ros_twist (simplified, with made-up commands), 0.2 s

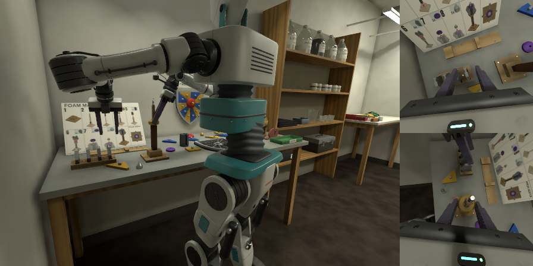R 426 130 957, 23 37 -90, 86 -51 1, 53. L 527 316 910, 36 -16 -92, -42 -91 0, 56. Base. Camera -383 644 1100, 67 -71 -21, -72 -69 3

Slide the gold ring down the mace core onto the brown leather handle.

right_twist: {linear: {x: 0.000, y: 0.000, z: 0.000}, angular: {x: 0.00, y: 0.00, z: 0.00}}
right_gripper: {position: 0.077}
left_twist: {linear: {x: 0.000, y: 0.000, z: 0.000}, angular: {x: 0.00, y: 0.00, z: 0.00}}
left_gripper: {position: 0.056}
cmd_vel: {linear: {x: 0.000, y: 0.000}, angular: {z: 0.00}}
